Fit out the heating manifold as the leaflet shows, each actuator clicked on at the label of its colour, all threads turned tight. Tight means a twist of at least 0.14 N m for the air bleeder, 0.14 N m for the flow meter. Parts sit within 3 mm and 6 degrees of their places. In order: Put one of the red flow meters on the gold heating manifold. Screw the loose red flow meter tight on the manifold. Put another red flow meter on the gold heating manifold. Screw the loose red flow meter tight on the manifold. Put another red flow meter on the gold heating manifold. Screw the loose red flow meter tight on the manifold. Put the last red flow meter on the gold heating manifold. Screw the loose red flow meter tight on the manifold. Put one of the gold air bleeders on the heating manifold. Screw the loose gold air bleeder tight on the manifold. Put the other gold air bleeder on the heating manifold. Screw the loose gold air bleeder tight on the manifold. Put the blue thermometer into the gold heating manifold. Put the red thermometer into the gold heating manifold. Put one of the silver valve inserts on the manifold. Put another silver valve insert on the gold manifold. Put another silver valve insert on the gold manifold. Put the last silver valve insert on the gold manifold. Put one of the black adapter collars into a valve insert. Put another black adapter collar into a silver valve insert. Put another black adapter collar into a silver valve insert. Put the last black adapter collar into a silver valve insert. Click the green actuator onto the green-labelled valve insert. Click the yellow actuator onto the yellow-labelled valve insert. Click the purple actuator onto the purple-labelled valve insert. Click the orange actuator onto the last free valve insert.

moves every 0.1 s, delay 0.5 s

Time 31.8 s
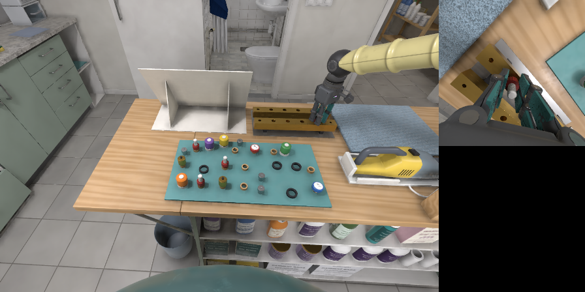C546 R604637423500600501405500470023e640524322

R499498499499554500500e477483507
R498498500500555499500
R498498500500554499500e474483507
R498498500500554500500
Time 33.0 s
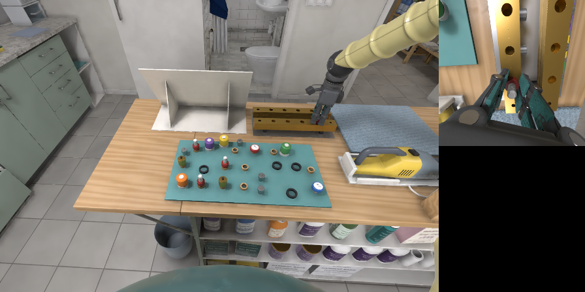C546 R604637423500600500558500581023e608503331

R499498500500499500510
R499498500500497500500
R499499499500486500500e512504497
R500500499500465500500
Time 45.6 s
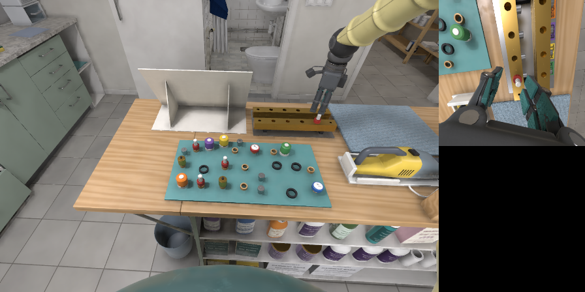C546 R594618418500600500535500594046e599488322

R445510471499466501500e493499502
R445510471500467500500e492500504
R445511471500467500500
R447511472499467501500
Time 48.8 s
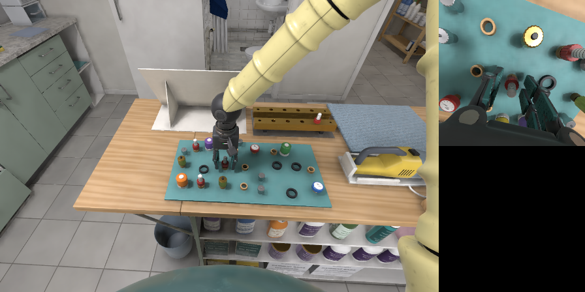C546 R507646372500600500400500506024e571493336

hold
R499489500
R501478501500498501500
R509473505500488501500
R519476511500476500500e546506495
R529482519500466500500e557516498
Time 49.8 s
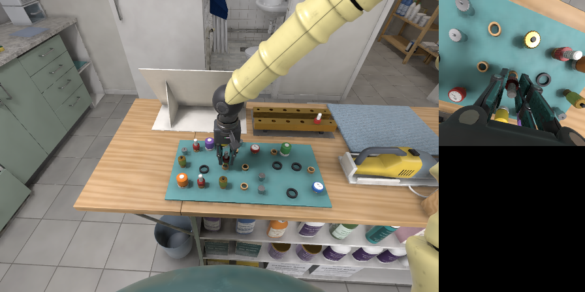C545 R510637374500600500400500493024e583491332

R540494526501457500500e543526493
R539495526501458500500e538525493
R539494525500459499500e534525493
R538494525500459499500e530524493
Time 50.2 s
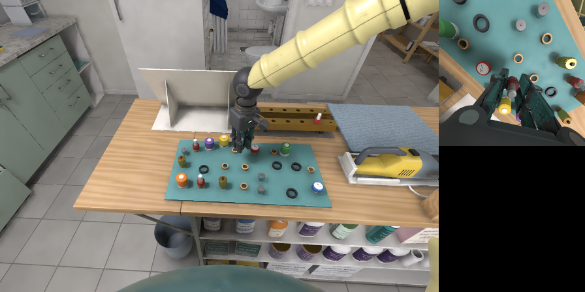C546 R526631384499600500423499436024e609503331

R538494525501459500500e531529493
R538494524501458500500e529528493
R536495522500458500500e521522494
R534495522500458499500e516518495
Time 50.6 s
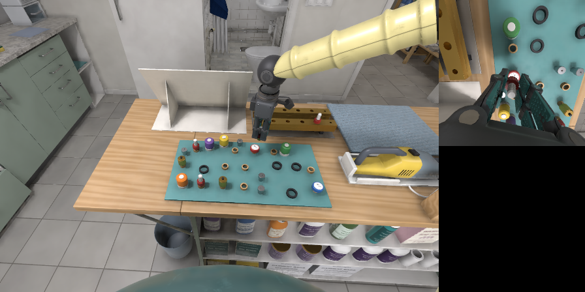C546 R544628396499600500478500402024e627515327

R530495521501458499500e513516496
R528496518501458500500e511514497
R527496517500457500500e510514497
R525497516500456500500e508512498
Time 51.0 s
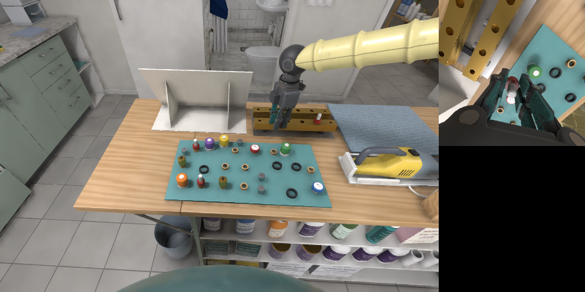C546 R561625406499600500540500409024e639526324

R522497515501456500500e508514499
R520497513501460500500e509517499
R519498512500467500500e506514500
R516499510500480499500e503508500
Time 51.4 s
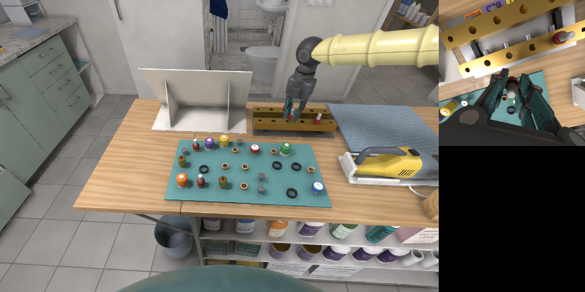C546 R575623415500600500587500452024e645533322

R510500507500492499500
R505500503
hold
hold
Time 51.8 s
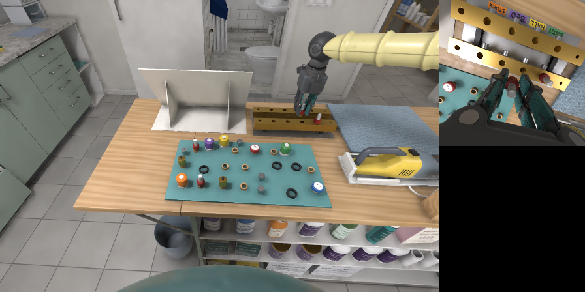C546 R585622422499600500599501512024e648539322

hold
Re504508499
Re506516500
Re507520500
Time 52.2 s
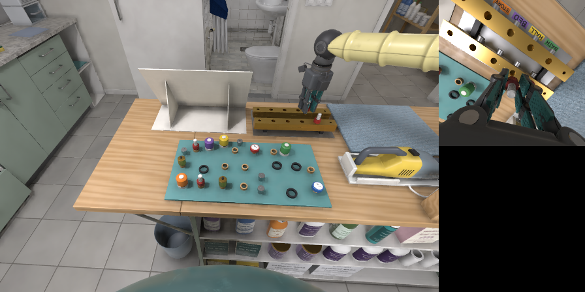C546 R589622424500600499597500525024e648540322

Re507522500
Re507521499
Re506522500
Re505522500
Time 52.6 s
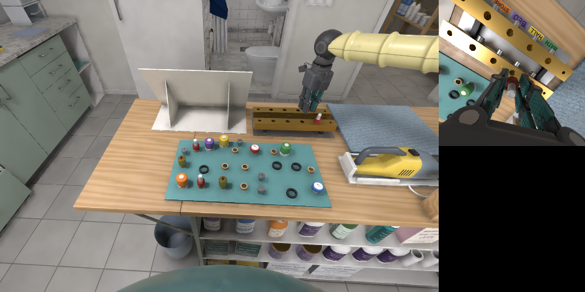C546 R589622424500600499597500525024e650544322

Re504520500
Re504521500
Re502521502
hold
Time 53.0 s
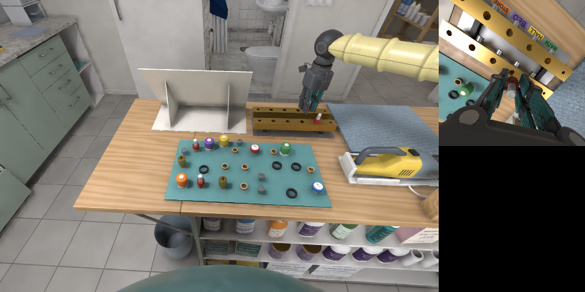C546 R589622424500600499597500524024e652553322

hold
hold
hold
hold
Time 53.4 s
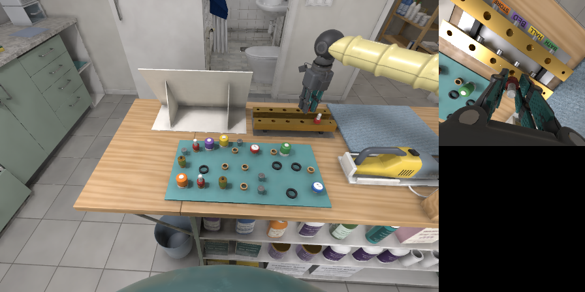C546 R589622424500600499597500524024e654562322

hold
R499508500501500500500
R499517500e502509499
R500520500e502511499
R500519500
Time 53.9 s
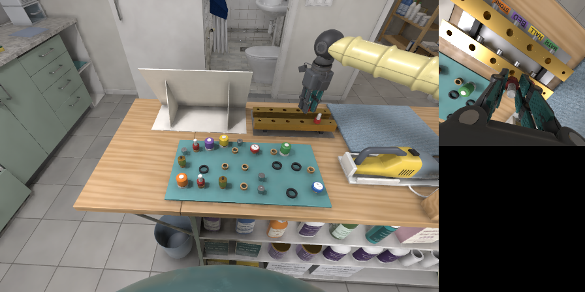C546 R589622424500600499597500524024e654563323

R500513500
R499506500
R499504499
R499504499
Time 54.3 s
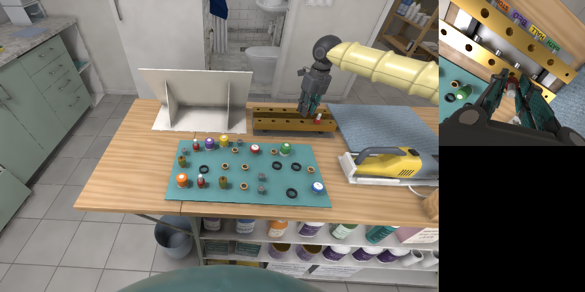C546 R589628424500600500597500524024e654566323

R500504499
R499504500
R499502500
hold
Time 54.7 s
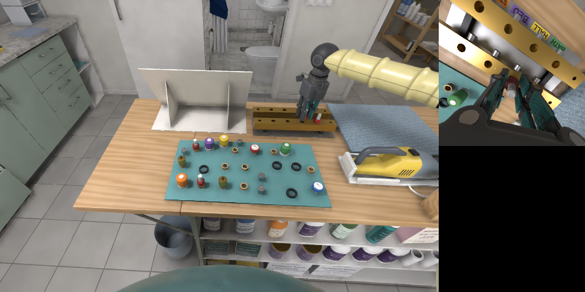C546 R589633424500600500597500524024e654567323

hold
R499502499
R499505499
R500505500
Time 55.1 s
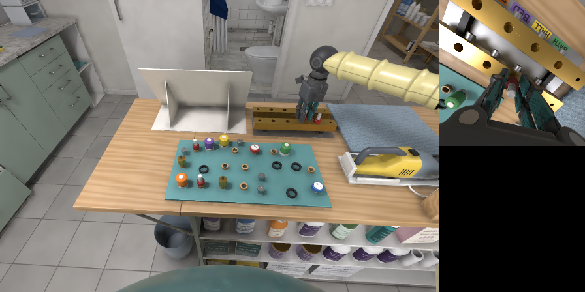C546 R589634424500600500597500524024e654567323

R500502500500503500500
R499501500501521500500e501502499
R499501500500540500500
R499501500500548500500e500500500
R499501500501550500500
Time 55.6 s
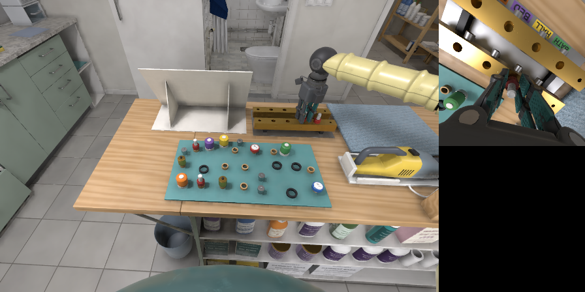C546 R589636424500600500597500524024e654568323

R499501500500550500500e500500500
R499501500500550499500
R499501500500550499500e499500501
R499501500500550500500
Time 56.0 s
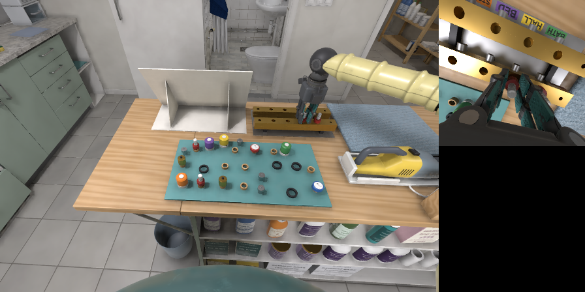C546 R589636424500600500599500485024e654568323

R499501500500549500500e500500500
R499501500500549499500
R499501500500550499500e499499501
R499501500500550499500
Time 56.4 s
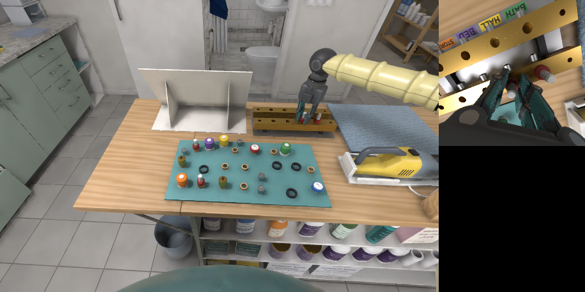C546 R589636424500600500561500420024e654567323

R499501500500550500500e500500500
R499501500500549500500
R499501500500550500500e499499501
R499501500500550500500
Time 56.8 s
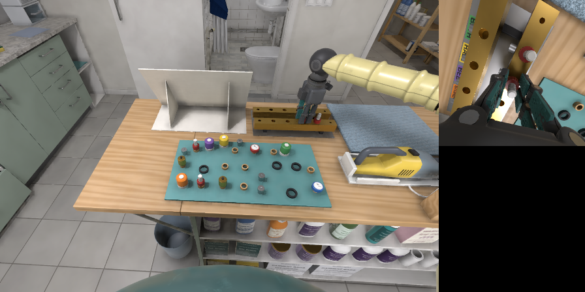C546 R589636424500600500490500401024e654567323

R499501500500549500500e500499500
R499501500500549500500
R499501500500549500500e500500500
R499501500500549500500
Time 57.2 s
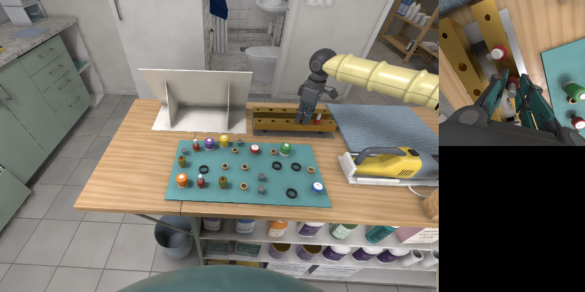C546 R589636424500600500424500435024e654566323

R499501500500550500500e500500500
R499501500500550500500
R499501500500550500500e500499500
R499501500500549500500
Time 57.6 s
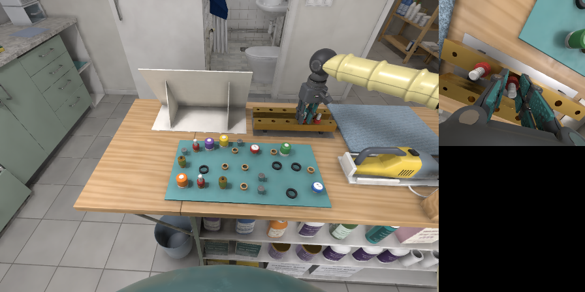C546 R589636424500600500400500506024e654565323

R499501500500549500500e500499500
R499501500500549500500
R499501500500550500500e500500500
R499501500500550500500
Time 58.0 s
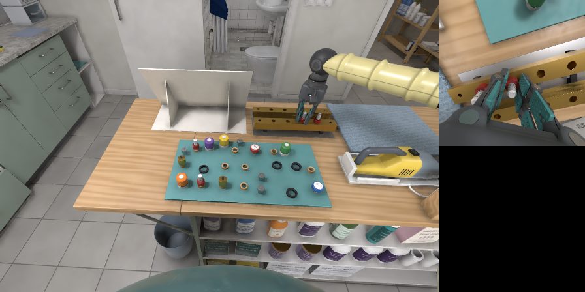C546 R589636424499600500431500573024e654564323

R499501500500549500500e500500500
R499501500500545500500
R499501500500527500500
hold
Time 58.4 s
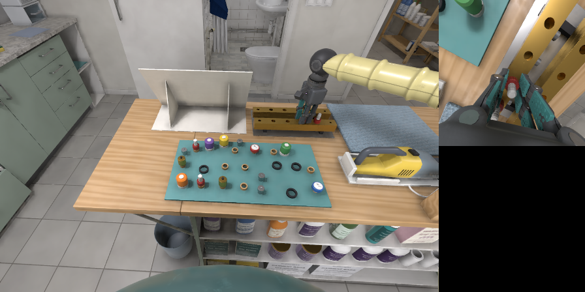C546 R589636424499600500500500600024e654563323

hold
R499500500500500500500
hold
hold
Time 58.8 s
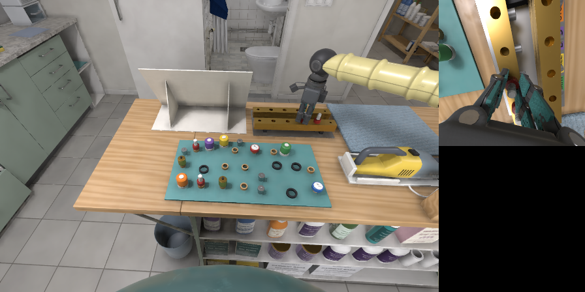C546 R589636424500600500563500577024e653562323

hold
hold
R499499500500500500500
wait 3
R499500500500497500510
R499501500500492500500
R499501500500475500500
R499500500500458500500e501502499
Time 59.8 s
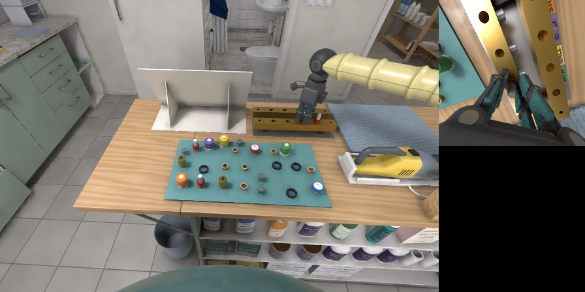C546 R589636424500600500566500575024e653562323

R499499499500452500500e501506500
R500499499500451500500
R500500500500450500500e501503499
R499499500500450500500
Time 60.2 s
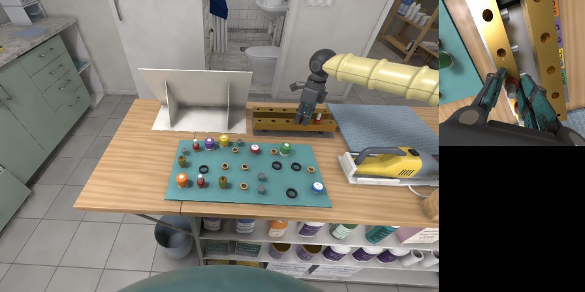C546 R589637424500600500550500586034e653562323

R499500500500450500500e499503502
R499499500500450500500
R500500499500450500500e501503499
R500499499500450500500
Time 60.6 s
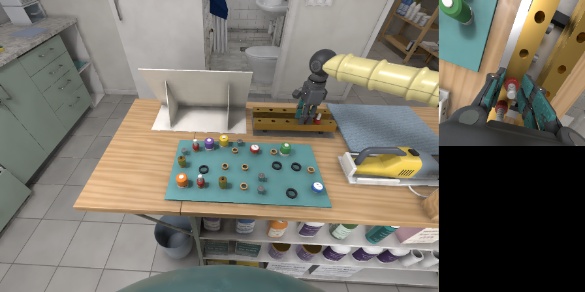C546 R589637424499600500478500597034e654564323

R500500500500450499500e500502500
R499499500500450500500e499503502
R499499500499449500500
R500500500500449500500e501503499
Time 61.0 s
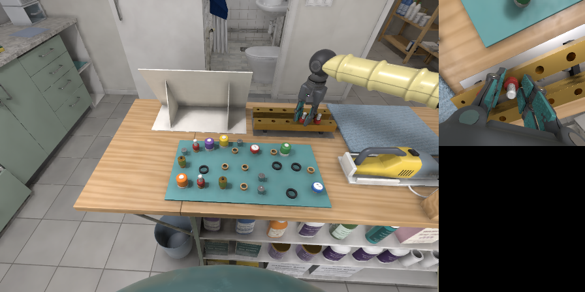C546 R589637424499600500416499555034e654564323

R499500500500450500500
R499500499500451500500e501503499
R499499500500450500500
R500500499500450500500e500503501
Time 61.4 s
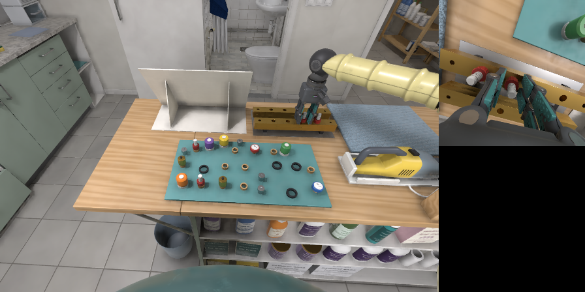C546 R589637424500600499402500480034e653565323

R499498500500450500500
R500500500500450500500e501503499
R499500500500450500500
R499500500500451500500e501503499
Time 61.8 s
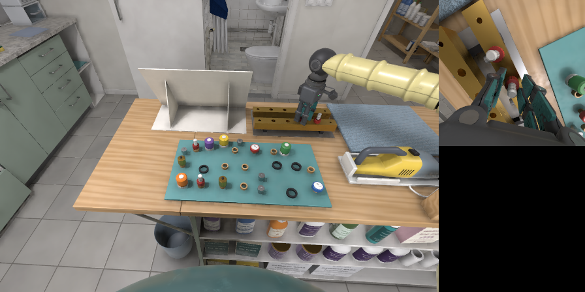C546 R589637424500600499443500418034e654566323

R499499500500453500500
R500500499500464500500
R499499500500478500466e501503499
R499499500500491500500
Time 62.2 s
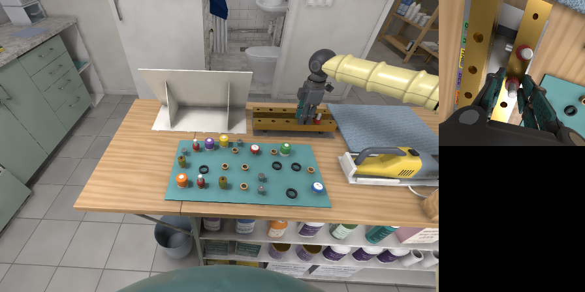C546 R589637424500600500516500401034e654567323

R500500500500503500500
R499500500500523500500
R499500500500542500500e499498501
R499500500501549500500
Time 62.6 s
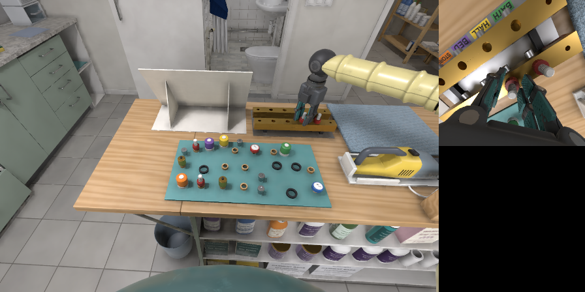C546 R589637424500600500565500424029e654568323

R499500500501550500500e500499500
R499500500500550500500
R499500500500550500500e500500500
R499500500500550499500
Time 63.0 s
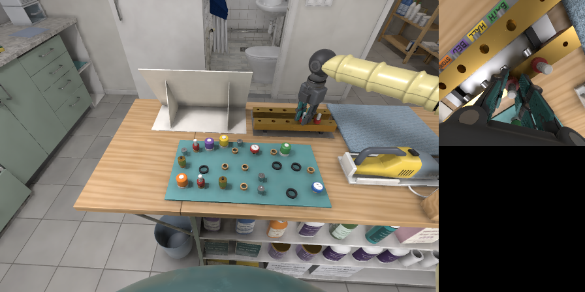C546 R589637424500600500539500408023e654567323

R499500500500550499500e499499501
R499500500500549499500
R499500500500549500500e500500500
R499500500500549499500
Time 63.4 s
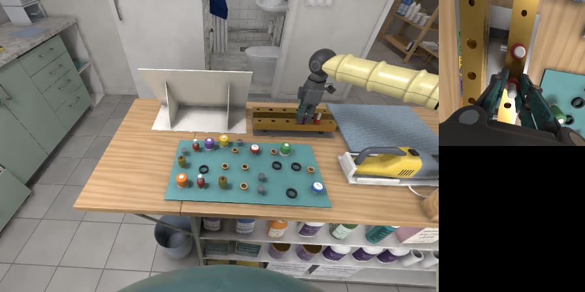C546 R589637424500600500464500407023e654567323

R499500500500550499500e499498501
R499500500500550499500
R499500500500549499500e499499501
R499500500500549499500
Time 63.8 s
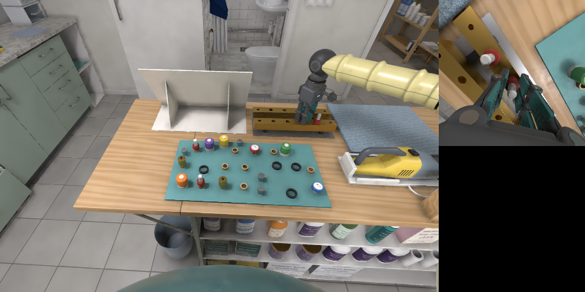C546 R589637424500600499410499457023e654566323

R499500500500549499500e499499501
R499500500500550499500
R499500500500550499500e499498501
R499500500500550499500
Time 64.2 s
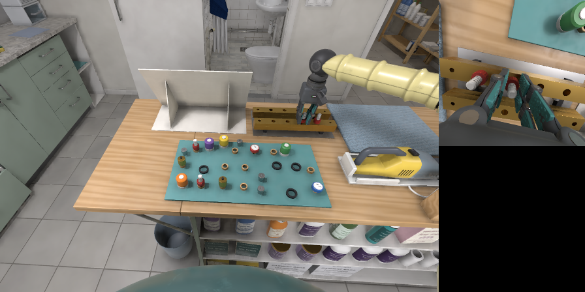C546 R589637424499600499405500531023e654565323

R499500500500549499500e499499501
R499500500500549499500
R499500500500549500500e499498501
R499500500500550500500
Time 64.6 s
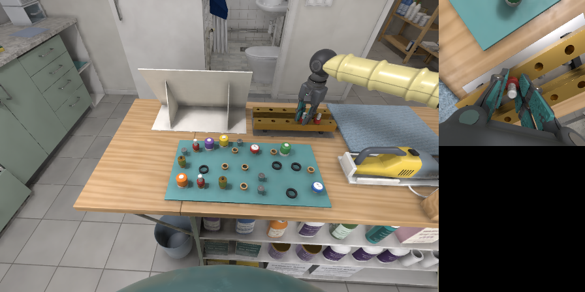C546 R589637424499600500453500588023e654564323

R499500500500547500500e499499501
R499500500500529500500
hold
hold
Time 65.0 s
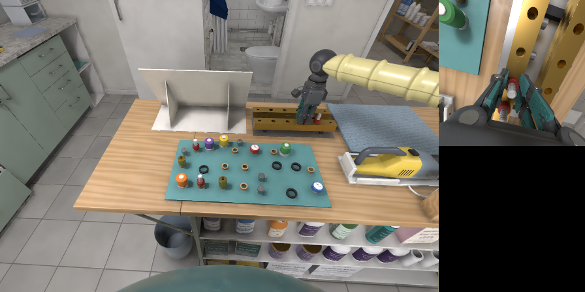C546 R589637424499600500526500597023e654563323

hold
R499500500500498500510
R499500500500492500500
R499500500500476500500
